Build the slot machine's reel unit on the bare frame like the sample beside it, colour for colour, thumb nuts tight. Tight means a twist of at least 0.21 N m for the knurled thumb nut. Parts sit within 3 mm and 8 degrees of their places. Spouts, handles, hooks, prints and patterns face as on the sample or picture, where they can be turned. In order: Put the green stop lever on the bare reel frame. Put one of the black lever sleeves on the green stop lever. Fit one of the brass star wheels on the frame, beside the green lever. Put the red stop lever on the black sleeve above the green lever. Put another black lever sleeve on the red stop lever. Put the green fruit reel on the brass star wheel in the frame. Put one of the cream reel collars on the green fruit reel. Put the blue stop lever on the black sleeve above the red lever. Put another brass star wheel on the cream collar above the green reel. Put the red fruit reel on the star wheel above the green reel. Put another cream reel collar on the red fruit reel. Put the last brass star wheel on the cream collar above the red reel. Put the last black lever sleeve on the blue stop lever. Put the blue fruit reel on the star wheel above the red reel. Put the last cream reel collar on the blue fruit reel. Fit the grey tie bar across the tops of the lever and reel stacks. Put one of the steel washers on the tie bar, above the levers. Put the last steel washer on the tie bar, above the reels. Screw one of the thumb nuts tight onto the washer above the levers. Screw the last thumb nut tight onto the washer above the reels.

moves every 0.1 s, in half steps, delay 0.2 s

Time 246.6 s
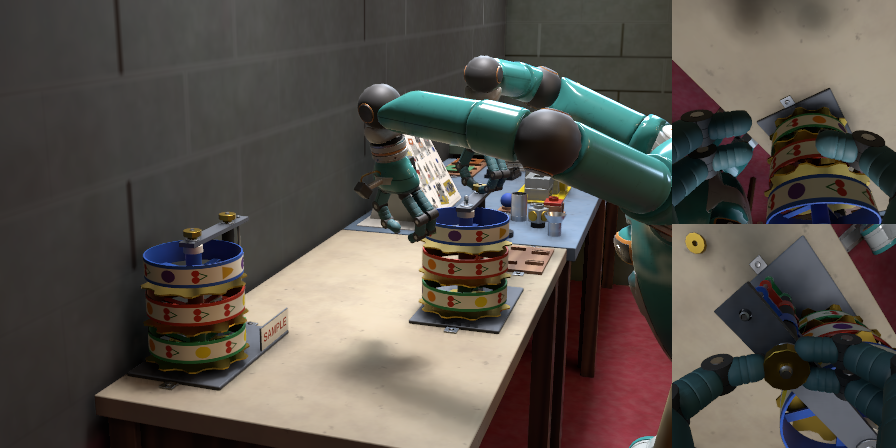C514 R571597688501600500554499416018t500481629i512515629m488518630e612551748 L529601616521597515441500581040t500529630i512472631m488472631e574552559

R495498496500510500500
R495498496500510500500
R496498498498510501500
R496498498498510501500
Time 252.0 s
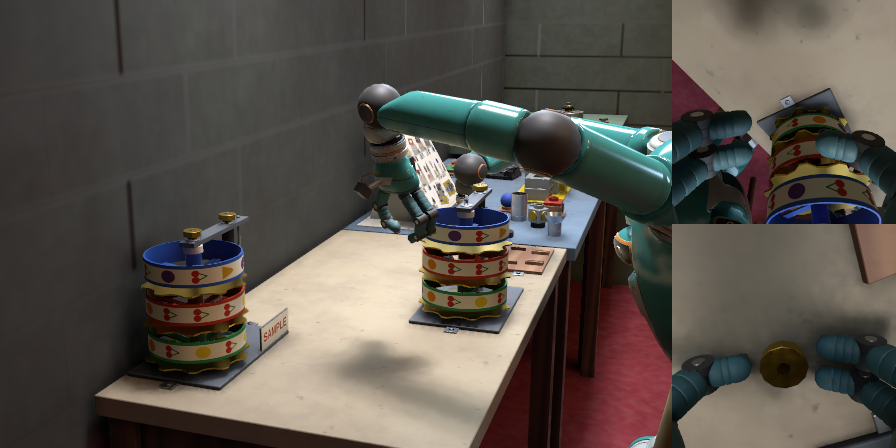C514 R572652729500600500575500434040t500470629i512528630m488528630e628580776 L529601616521597515441500581040t500529630i512472631m488472631e574552559

Rt500505500i500496500m500496500
Rm500495500
Ri500495500
Rt500503500i500496500m500495500
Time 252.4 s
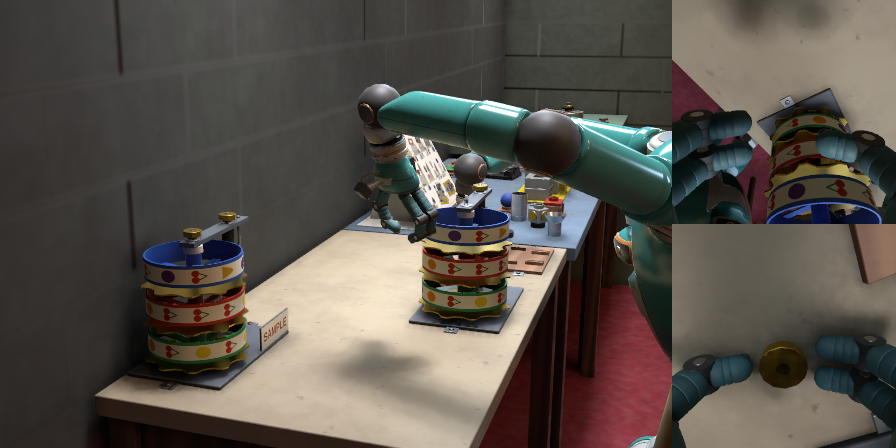C514 R572652729501600500575499434035t500473629i512526630m488526630e628581776 L529601616521597515441500581040t500529630i512472631m488472631e574552559

Ri500496501m500496501
Rt500502501i500496501m500496501
Rt500503501i500496501m500496501
Rt500504500i500495500m500495500
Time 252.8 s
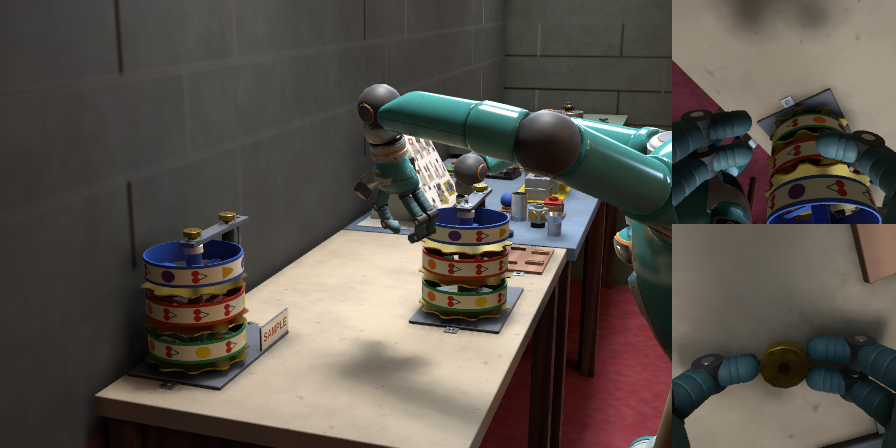C514 R572652729501600500575499434028t500476629i512521630m488521630e628581776 L529601616521597515441500581040t500529630i512472631m488472631e574552559

Rt500504500i500495500m500495500
R501504502t500499500i500501500m500495500
Ri500501500m500498500
Rt500502499i500498499m500499499
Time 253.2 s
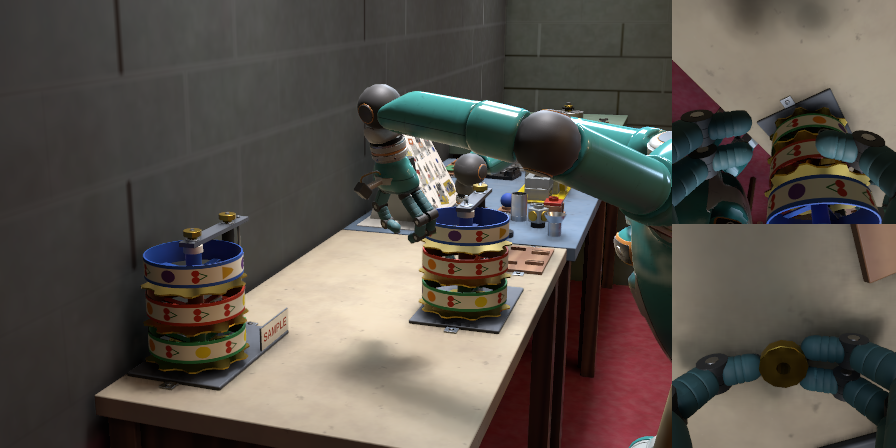C514 R572652729500600500575500433022t500478630i512519631m488517631e628581776 L529601616521597515441500581040t500529630i512472631m488472631e574552559

Rt500506497i500495498m500497498
Rt500509496i500493497m500496497
Ri500494498m500495498
Ri500493498m500495498
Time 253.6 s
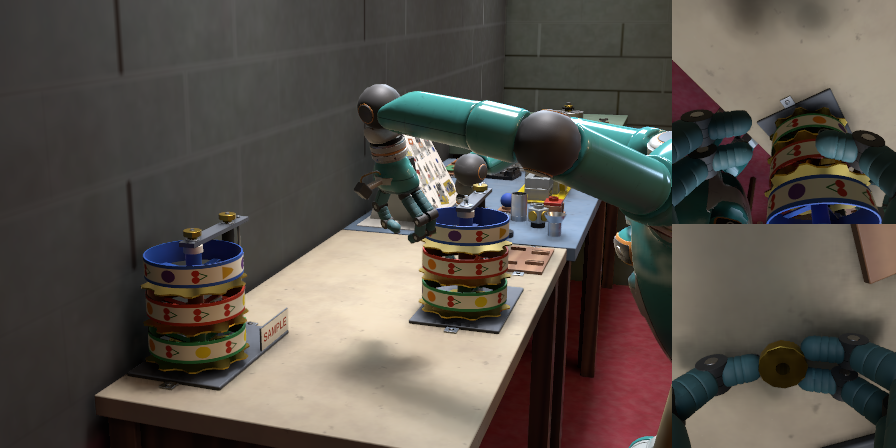C514 R572652729500600500575500434021t500479629i512518630m488515630e628581776 L529601616521597515441500581040t500529630i512472631m488472631e574552559

hold
hold
R498474497500496500500
R493442493500492500500
R485412486501484502500
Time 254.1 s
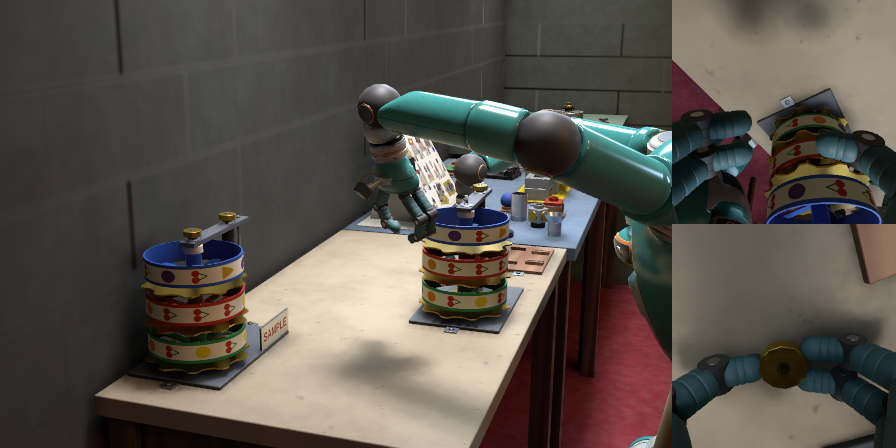C514 R572651729501600500575499434020t500479629i512518630m488515630e628580776 L529601616521597515441500581040t500529630i512472631m488472631e574552559

R483398480500478500500
R481392477500476500500e485448479
R482392478500476500500
R482390478500476500500
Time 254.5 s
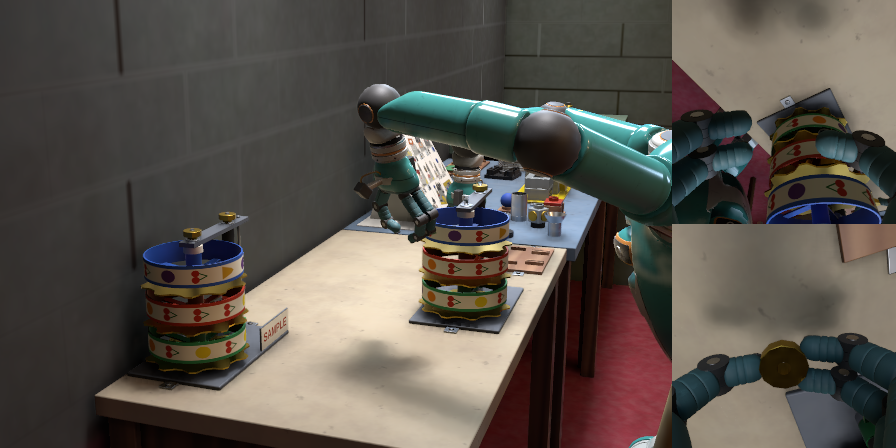C514 R569630725500600500584500446020t500479629i512518630m488515630e625571772 L529601616521597515441500581040t500529630i512472631m488472631e574552559

R481392477500476500500
R480392475500476500500
R479396471502476499500e475452454
R480402458502474499500e472452446
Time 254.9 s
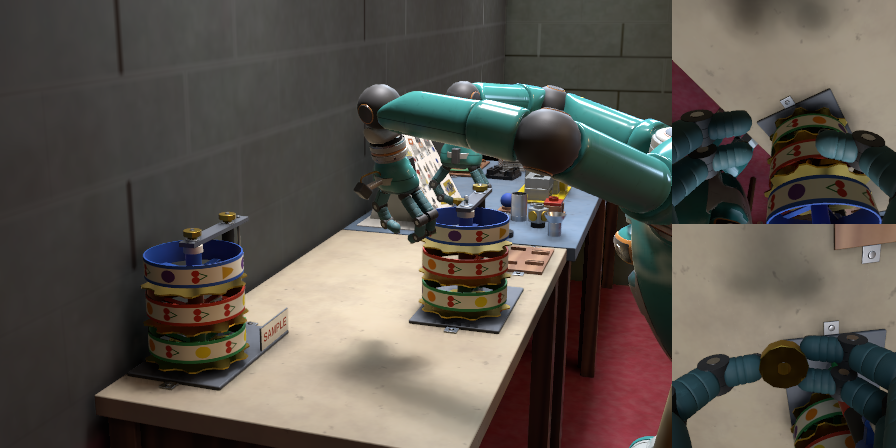C514 R565607720500600500592500462020t500479629i512518630m488515630e621562766 L529601616521597515441500581040t500529630i512472631m488472631e574552559

R482412439500472500500e473446438
R482428419500470500500e474444428
R484446408500472500500e469458421
R486466397501474502500e467472418
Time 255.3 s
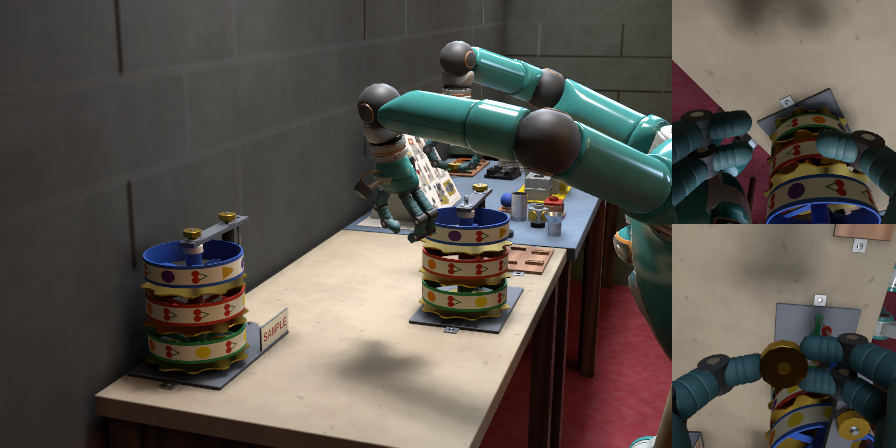C514 R561589710500600500598500479020t500479629i512518630m488515630e617553757 L529601616521597515441500581040t500529630i512472631m488472631e574552559

R489482390501474502500
R492494388498474501500
R498500389498476501500
R503510390500476500500e480496419
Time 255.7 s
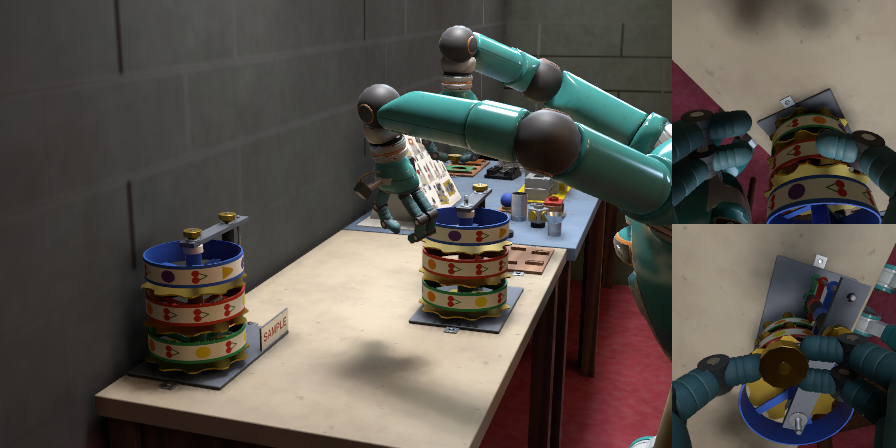C514 R558583685500600500600500502020t500479629i512518630m488515630e608547734 L529601616521597515441500581040t500529630i512472631m488472631e574552559

R507518395500476500500
R508522414498480501500t500506498i500492496
R511520439498486501500
R505512469
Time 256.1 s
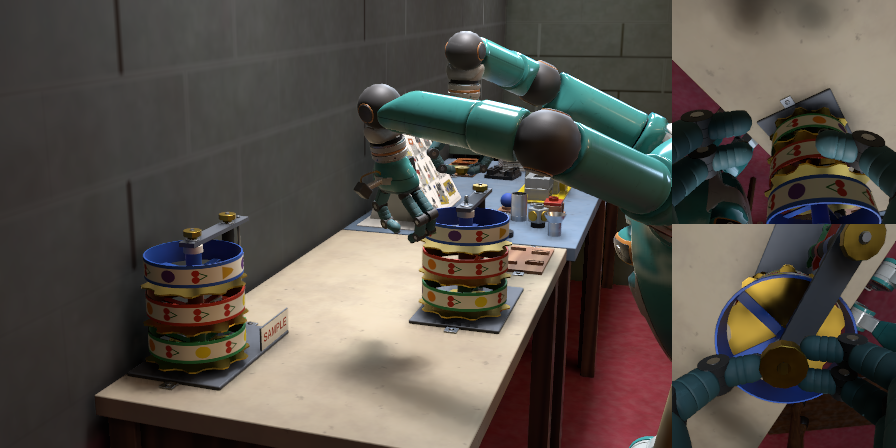C514 R559586663500600500598500519020t500479629i512518630m488515630e604547718 L529601616521597515441500581040t500529630i512472631m488472631e574552559

R503504490
hold
hold
hold
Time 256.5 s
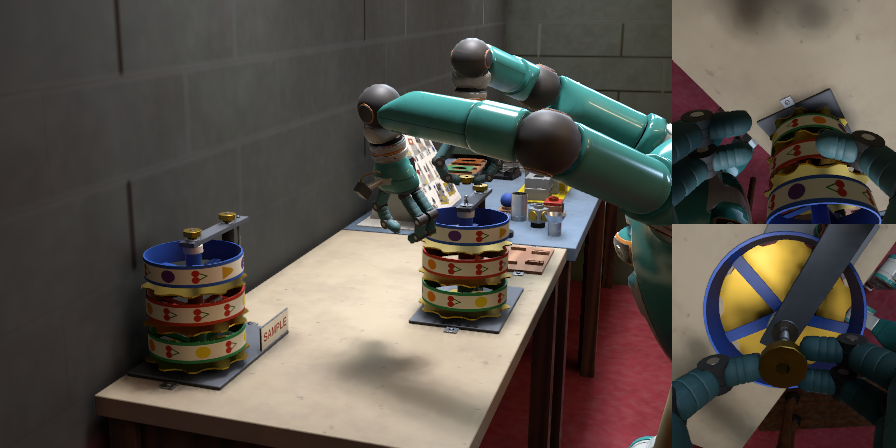C514 R560587659500600500598501521020t500479629i512518630m488515630e604548716 L529601616521597515441500581040t500529630i512472631m488472631e574552559

R498504501500500497500
R498510501501500494500
R500512500503500493500
R500512500
R500510500502500496500
